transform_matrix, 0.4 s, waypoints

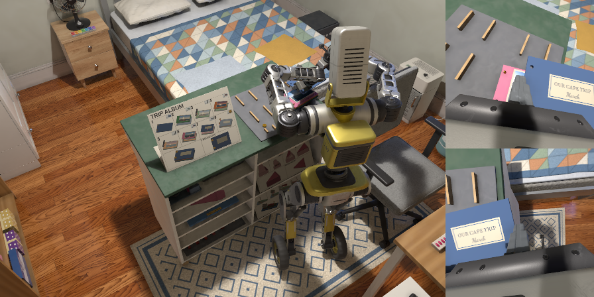R 632 -162 930, 31 16 -94, 49 -87 1, 0. L 530 18 931, 55 34 -76, 51 -86 -2, 0. Base. Camera -993 650 2245, 66 -9 -75, -17 -98 -3
right matrix: 0.815 0.493 0.305 0.632 0.467 -0.870 0.157 -0.162 0.343 0.015 -0.939 0.930; gripper: 0.000
left matrix: 0.662 0.509 0.549 0.530 0.379 -0.860 0.341 0.018 0.646 -0.018 -0.763 0.931; gripper: 0.000
base: 0.000 0.000 0.000

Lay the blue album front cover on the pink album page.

right matrix: 0.812 0.502 0.296 0.630 0.472 -0.865 0.172 -0.153 0.343 0.000 -0.939 0.931
left matrix: 0.657 0.503 0.561 0.531 0.384 -0.864 0.325 0.016 0.649 0.002 -0.761 0.933
base: 0.000 0.000 -0.017
